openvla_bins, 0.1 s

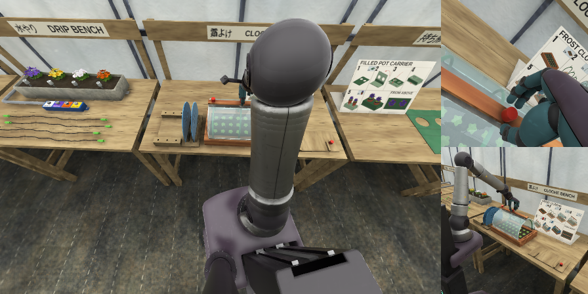R 104 -227 767, 0 51 86, 5 -86 51, 30, tips 15 24 124, 23 70 126, 7 70 125, -10 40 66, -22 39 59. Base. Camera 787, 0 -51 -86

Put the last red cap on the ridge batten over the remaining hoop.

131 125 121 128 128 128 81 128 128 128 128 128 128 128 128 128 128 128 128 128 128 128 128 128 128
